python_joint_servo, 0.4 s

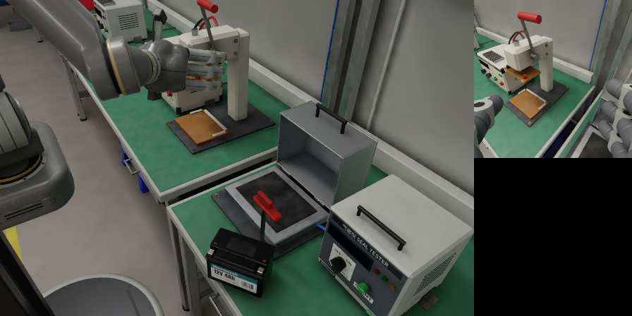R joints 82 -9 34 140 51 93 -65, 470 -58 467, 72 59 -37, 62 -78 -5, 129, tips 0 -77 177, 30 75 179, 0 75 179, -30 75 179. Torso joints 777. Camera 152 -762 810, 42 65 -63, 84 -54 1
arm.servo_j([1.437, -0.164, 0.586, 2.437, 0.885, 1.630, -1.140])
arm.gripper.move(0.129)
arm.move_thumb(0.000, -0.077, 0.177)
arm.move_index(0.030, 0.075, 0.179)
arm.move_middle(0.000, 0.075, 0.179)
arm.move_ring(-0.030, 0.075, 0.179)
torso.move(0.777)

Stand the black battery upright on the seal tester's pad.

arm.servo_j([1.550, -0.307, 0.749, 2.450, 1.065, 1.202, -0.723])
arm.gripper.move(0.125)
arm.move_thumb(0.000, -0.077, 0.176)
arm.move_index(0.030, 0.075, 0.178)
arm.move_middle(0.000, 0.075, 0.178)
arm.move_ring(-0.030, 0.075, 0.178)
